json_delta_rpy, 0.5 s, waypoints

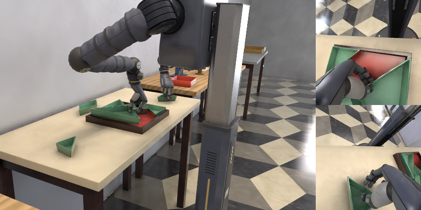R 357 -449 35, 16 -14 -98, -73 65 -22, 19, tips 15 30 125, 24 64 125, 6 64 125, -10 40 66, -22 39 60. L 321 -19 58, 30 39 -87, 56 67 49, 1, tips 14 -39 124, 23 -55 125, 6 -55 125, -10 -43 56, -22 -42 50. Base. Camera -399 1044 491, 46 -84 -29, -87 -49 4

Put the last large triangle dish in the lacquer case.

{"right": {"position": {"x": 0.3, "y": 0.2, "z": -9.5}, "rotation": {"roll": 0.1, "pitch": -0.7, "yaw": 0.0}, "grip": 0.21, "thumb": {"thumb_x": -0.1, "thumb_y": -0.4, "thumb_z": 0.0}, "index": {"index_x": 0.0, "index_y": -0.6, "index_z": 0.0}, "middle": {"middle_x": -0.1, "middle_y": 0.0, "middle_z": -0.6}, "ring": {"ring_x": -0.1, "ring_y": 0.0, "ring_z": -0.2}, "little": {"little_x": 0.4, "little_y": 0.1, "little_z": -0.7}}, "left": {"position": {"x": -1.1, "y": -0.3, "z": -23.3}, "rotation": {"roll": 0.0, "pitch": -0.5, "yaw": -0.5}, "thumb": {"thumb_x": 0.0, "thumb_y": -17.0, "thumb_z": -7.0}, "index": {"index_x": -1.9, "index_y": 10.5, "index_z": -4.4}, "middle": {"middle_x": -0.2, "middle_y": 9.2, "middle_z": -4.7}, "ring": {"ring_x": -0.1, "ring_y": -0.2, "ring_z": -0.1}, "little": {"little_x": 1.0, "little_y": 1.4, "little_z": 1.2}}, "base": {"forward": 0.0, "left": 0.0, "turn_left": -0.1}}
